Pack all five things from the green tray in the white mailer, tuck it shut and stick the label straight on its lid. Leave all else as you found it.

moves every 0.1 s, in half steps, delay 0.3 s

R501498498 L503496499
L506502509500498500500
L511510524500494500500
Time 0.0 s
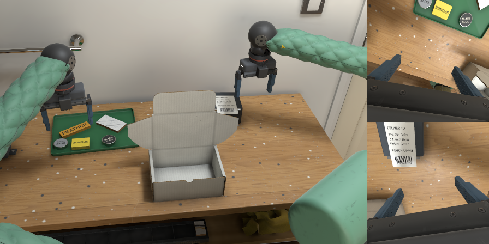C538 R563694540500600500596500529110e681658499 L419688483500600500596500529110e393652360

L517522547500486500500
L523534570500478500500
L526542584502472501500e527484593
R504496498 L528546588502468501467e531484598
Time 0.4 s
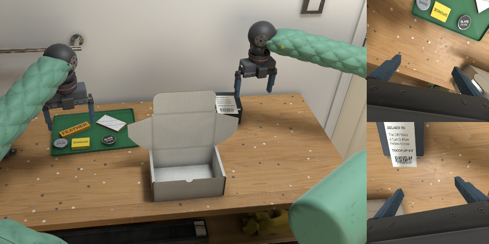C538 R563694540500600499596500529110e681658499 L421691488500600500594500534110e395651365

L527542585502468501500e534490597
L528544584500470500500e536496598
L527544585502470501500e539502603
L528542588502470501500e542506603
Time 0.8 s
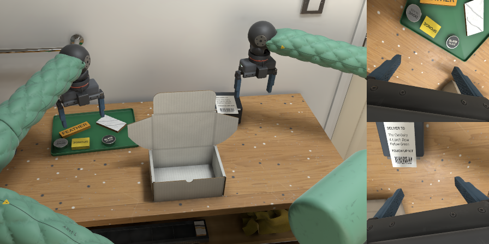C538 R563694540500600499596500529110e681658499 L426701507500600500585500553102e400647382

L527544585502470501500e543512601
L527544585502468501500e547514603
L526544584502468501500e551518601
L527540585503468499500e553524600
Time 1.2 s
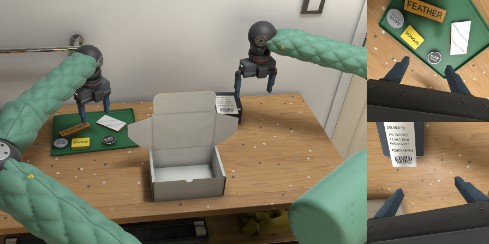C538 R563694540500600499596500529110e681658499 L431711525500600500571500570077e408647400

L523538573502472501500e549528588
L517532550502480501500e538526569
L509520523500490500500
L503506507
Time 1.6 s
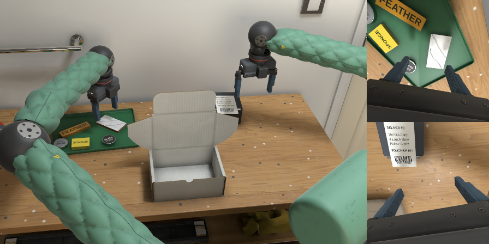C538 R563694540500600499596500529110e681658499 L436721543500600500553500585077e417650417

hold
R501498498
hold
hold
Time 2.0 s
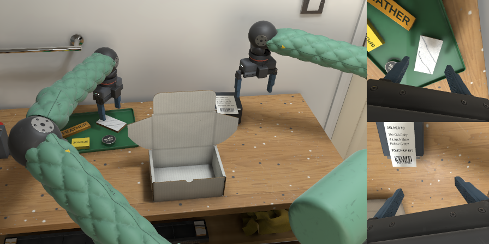C538 R563694540500600500596500529110e681658499 L437724546500600500549500587077e419651421

L501496498
L502494497
L502492497
L502494497
hold
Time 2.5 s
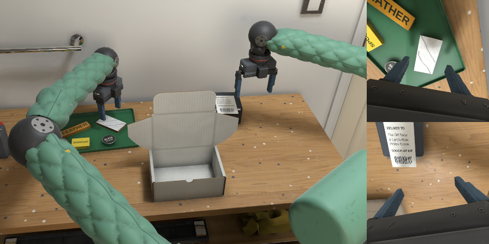C538 R563694540500600499596500529110e681658499 L437724546500600500550500587077e419651421

hold
L499508497
L499518497
L499534497502500501500
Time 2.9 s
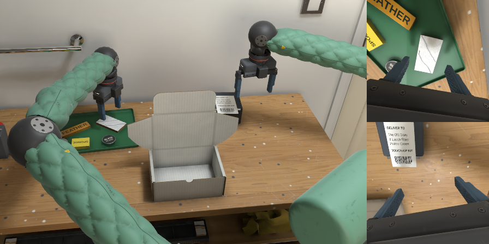C538 R563694540500600499596500529110e681658499 L437723546500600500550500587077e419651421

L499542497
L499542497e506528523
L499532497e507522522
L501520498
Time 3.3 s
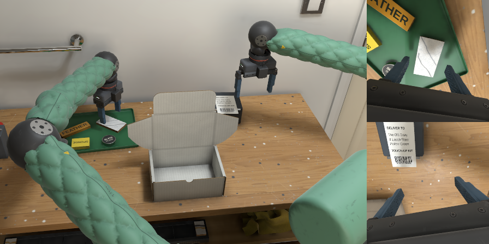C538 R563694540500600499596500529110e681658499 L437730546500600500550500587077e418654421

L501512498
L501504498
hold
L501496498500500500474
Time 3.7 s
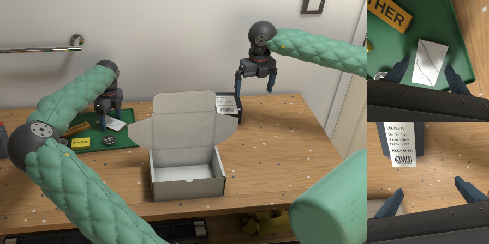C538 R563694540500600499596500529110e681658499 L437736546500600500550500587077e417656422

hold
hold
hold
hold
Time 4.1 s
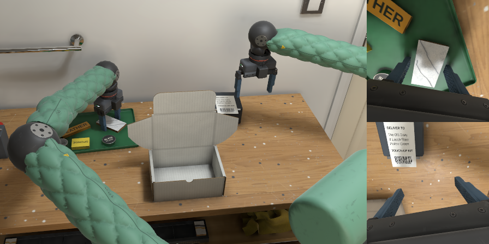C538 R563694540500600499596500529110e681658499 L437736546500600500550500587054e417656422

L501498498500500500496
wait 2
L501486498
L503470492
L506452466
L508440433500504500500e480474458
L509442407500510500500e469474438
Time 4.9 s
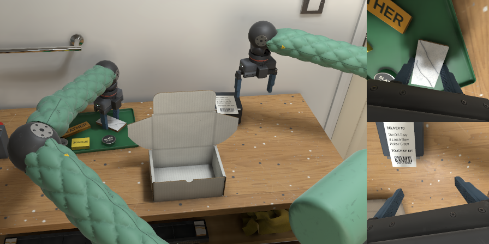C538 R563694540500600499596500529110e681658499 L437734546500600500550500587054e417656421

L509452396500516500500e463484430
L507460392498520499500e462492424
L507460392498520499500e463496425
L507460392498520499500e464500423
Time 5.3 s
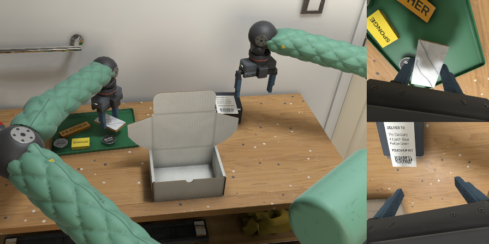C538 R563694540500600500596500529110e681658499 L438723529499600501555499583054e410649405

L507458392498520499500e467502423
L508458390497522501500e470506422
L512458388497522501500e473510422
L522464387498524499500e475514426
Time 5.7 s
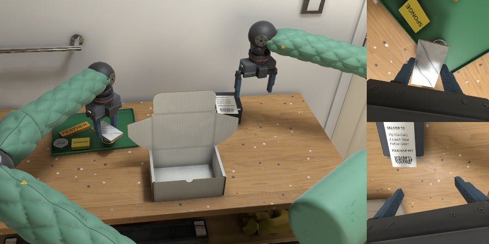C538 R563694540500600499596500529110e681658499 L439716507500600501567499575054e401648385

L533472392498524499500e478518432
L552484400497528501500e482516447
L570492410497530501500e488512463
L590500430498530499500e499500494
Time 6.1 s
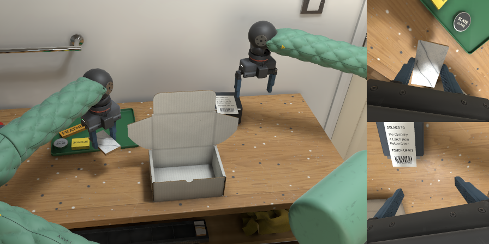C538 R563694540500600499596500529110e681658499 L442709487500600501577499564054e396649370

L604504452498528499500e509486523
L613506474498526499500e519474551
L616506491500524500500e527466568
L618504504500522500500e534462583
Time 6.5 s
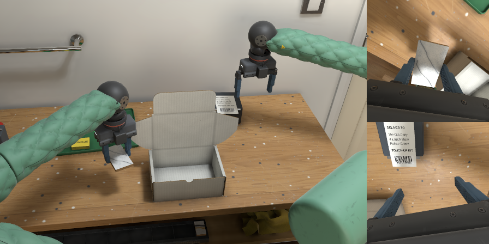C538 R563694540500600499596500529110e681658499 L457709470500600501588500547054e393652360

L619502512500522500500e541458594
L618500518498522499500e546458598
L616500524499522497500e554462603
L613500529501520498500e558468604
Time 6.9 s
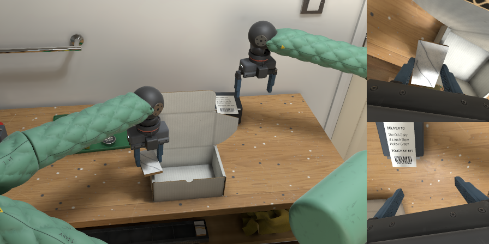C538 R563694540500600499596500529110e681658499 L483710470499600500595501530054e400642375

L607500530501518498500e559474602
L589500525500512500500e553480586
L561502517
L531500508
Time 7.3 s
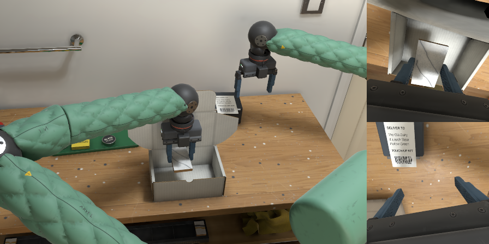C538 R563694540500600499596500529110e681658499 L507711475500600500599500516054e412634395

hold
hold
L499498497
hold
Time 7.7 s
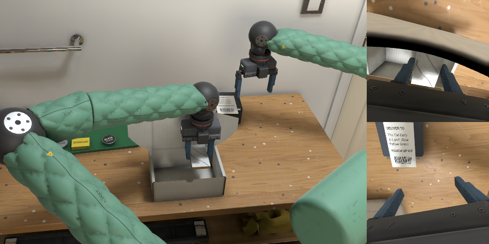C538 R563694540500600499596500529110e681658499 L515712478500600500599500514054e417632402

hold
L500512500
L497528501
L498552499
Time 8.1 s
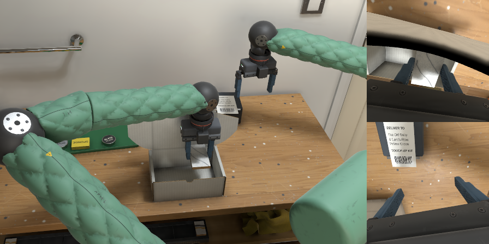C538 R563694540500600499596500529110e681658499 L515712478500600500599500514054e417632402

L498568499e497532529
L501578498e499532533
L501574498e501532532
L501558498e501528527
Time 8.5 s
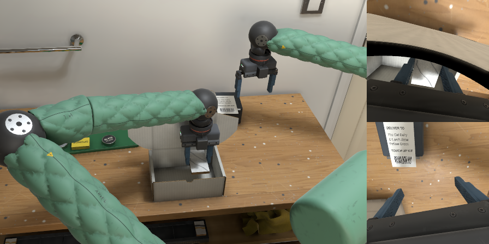C538 R563694540500600499596500529110e681658499 L515722479500600500599500514054e416636405

L499540497
L501520498
L501510498501500498512
L501502498
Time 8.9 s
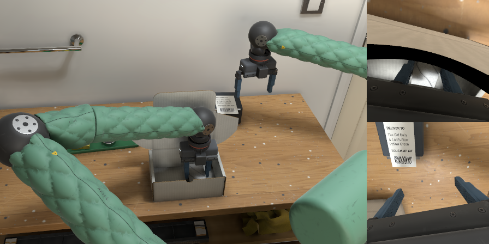C538 R563694540500600499596500529110e681658499 L515735479500600500599500514054e416641409

hold
hold
hold
hold
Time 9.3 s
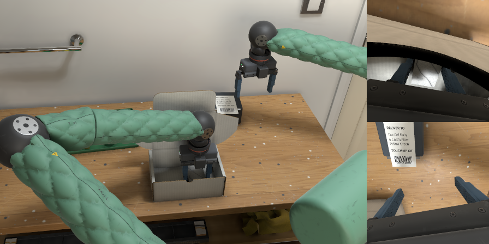C538 R563694540500600499596500529110e681658499 L515737479501600500599499514066e416642410

L499478497
L499454497
L499424497e506474484
L495404497e504466476
L467412485
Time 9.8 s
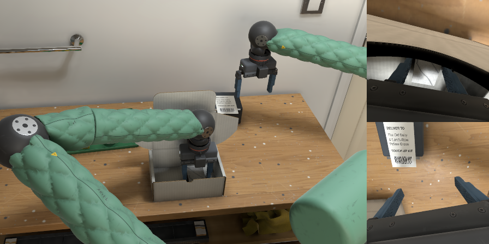C538 R563694540500600499596500529110e681658499 L515733479501600500599499514066e416641408

L432434472
L406454468500502500500e448526420
L395466471499506502500e449530418
L395472478499514502500e453536426
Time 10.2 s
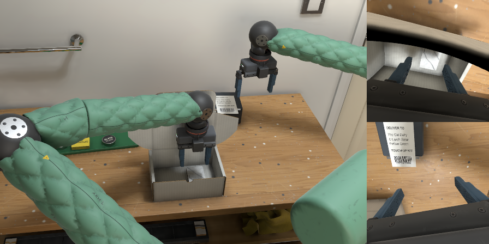C538 R563694540500600499596500529110e681658499 L510717477500600500599499514066e414635401

L395472485500520500500e457542431
L394472497500524500500e463540440
L394474504501524503500
L398478516501524503500
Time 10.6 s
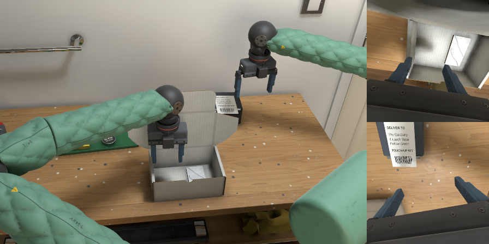C538 R563694540500600499596500529110e681658499 L486710471501600500600499505066e401643378

L397482525499524502486e483530479
L402490536499524502500e490522493
L404494544501526503500e494518506
L408504552501526503500e498518521
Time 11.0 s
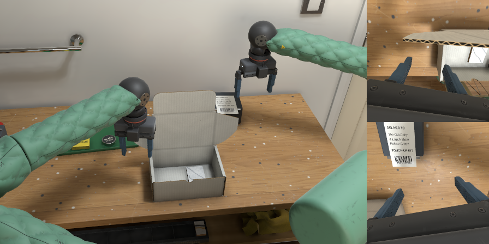C538 R563694540500600499596500529110e681658499 L463706474501600500599499487066e395651368

L411512561501526503500e502514533
L421520568500526500500e507512548
L427520574502526501500e510510557
L432524580502526501500e513508567
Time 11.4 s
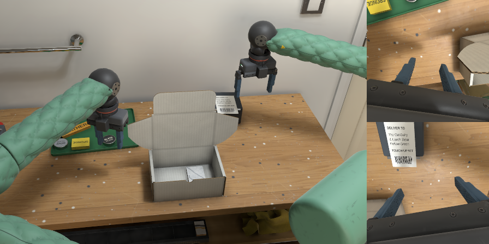C538 R563694540500600499596500529110e681658499 L443707485500600500595500469052e394655368

L437524583501528503500e518508574
L441524585501528503500e521510581
L444524588502528501500e524512586
L446522589502528501500e528514588
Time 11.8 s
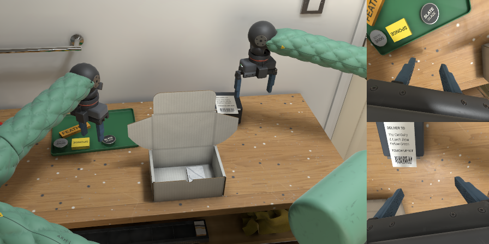C538 R563694540500600500596500529110e681658499 L428712501501600499587499451052e396656379

L445522590502528501500e532520593
L443522592503530502500e536522598
L446522584503530502500e538522595
L458520566502524501500
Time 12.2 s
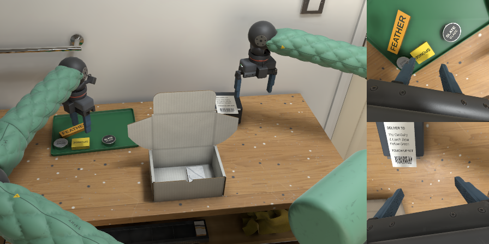C538 R563694540500600499596500529110e681658499 L417717517500600499577499436052e399658389

L474520543502516501500
L490510522
hold
hold
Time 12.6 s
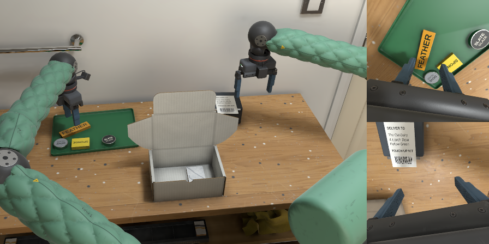C538 R563694540500600499596500529110e681658499 L405723534501600500563499422052e405662406

hold
hold
hold
hold
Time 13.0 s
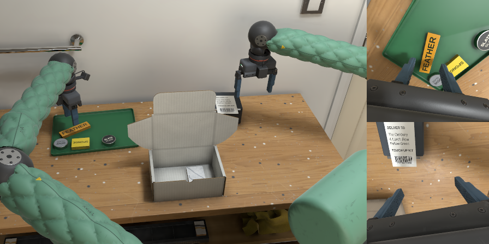C538 R563694540500600500596500529110e681658499 L405723535500600500562500422052e405663407

L504496501
hold
hold
hold
L502506497499502502500
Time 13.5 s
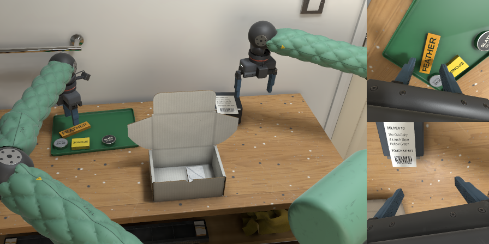C538 R563694540500600499596500529110e681658499 L405723535500600500562500422052e406663407

L504518498
L503534499
L503542499e506524523
L502542497e506522521
L502530497e506520521
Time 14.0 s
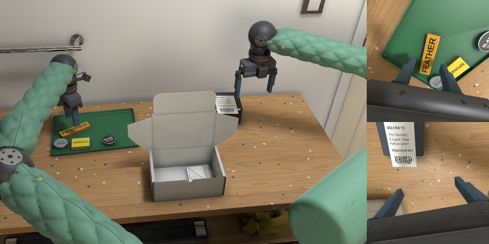C538 R563694540500600499596500529110e681658499 L405726535499600500561500421052e405664407

L501520498e507518522
L503510499
L504504498
hold
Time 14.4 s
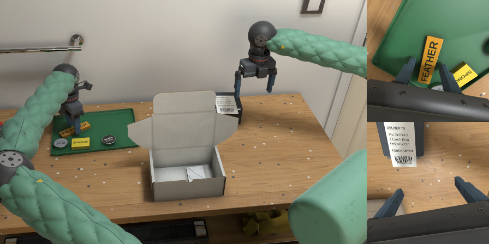C538 R563694540500600499596500529110e681658499 L405735535499600500561500421052e405667408

hold
L501496498500500500474
hold
hold
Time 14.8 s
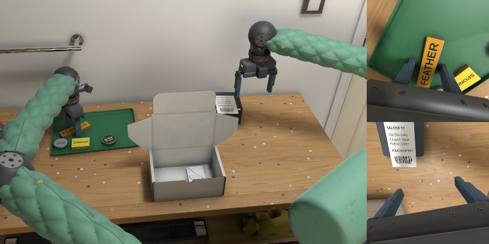C538 R563694540500600499596500529110e681658499 L405736535499600500561500421052e405667408

hold
hold
L503496499500500500496
hold
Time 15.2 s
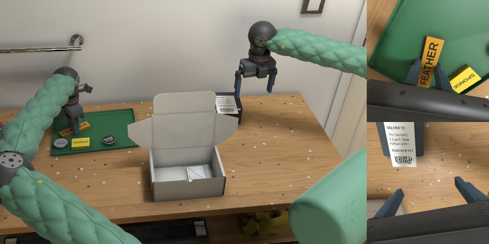C538 R563694540500600499596500529110e681658499 L405736535500600500561500421029e405667408

hold
hold
hold
L502496497
L502494497
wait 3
L502484497
L504470493
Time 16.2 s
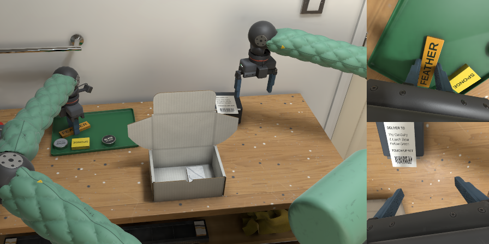C538 R563694540500600499596500529110e681658499 L405736535500600500561500421029e405667408

L520456470
L539450442500496500500e487480465
L553456417500488500500e478480442
L559468405500482500500e474488437
L558478402500478500500e474496435
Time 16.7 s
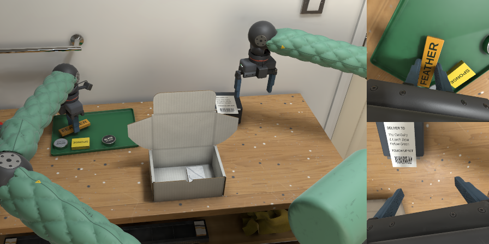C538 R563694540500600499596500529110e681658499 L407731531499600500562500421029e402664401

L557482403498478499500e477498437
L559480400498476499500e479500438
L558478402498478499500e482500440
L561474401498478499500e484502441
